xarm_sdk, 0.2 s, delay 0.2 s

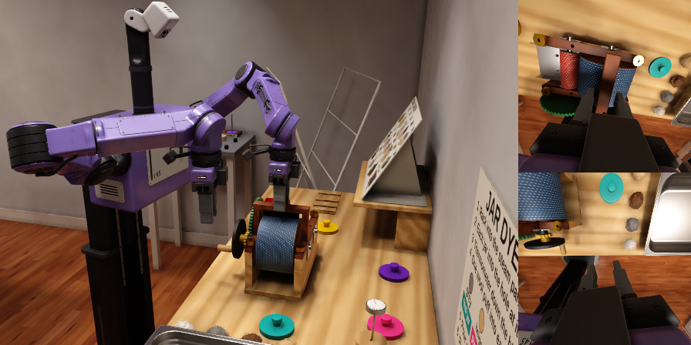R 423 -247 262, 0 1 -100, 35 -93 0, 32. L 517 -41 229, 0 1 -100, 19 -98 -1, 38. Base. Camera 960 -1078 695, -42 85 -32, 90 44 0
right.set_servo_cartesian([423.1, -247.5, 261.5, -179.7, -0.2, 20.8])
right.set_gripper_position(290)
left.set_servo_cartesian([516.5, -41.0, 229.4, -179.4, 0.1, 11.0])
left.set_gripper_position(343)
base.move(0.0, 0.0, 0.0)

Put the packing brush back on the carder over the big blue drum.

right.set_servo_cartesian([422.6, -247.3, 261.7, -179.7, -0.2, 20.8])
left.set_servo_cartesian([472.7, -11.2, 292.0, -179.5, 0.0, 10.5])
left.set_gripper_position(438)
